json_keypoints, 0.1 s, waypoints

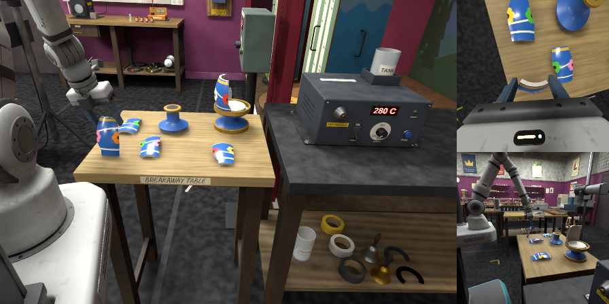R 470 -110 92, 14 -27 -95, -36 -91 20, 64. Camera -360 -228 465, 82 -26 -52, -28 -96 4
{"arm": {"points": [452.7, -77.8, 206.3, 484.7, -71.6, 83.4, 454.5, -148.2, 100.4]}}

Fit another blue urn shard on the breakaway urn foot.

{"arm": {"points": [452.5, -77.6, 208.2, 483.1, -75.8, 86.2, 456.1, -144.1, 101.5]}}
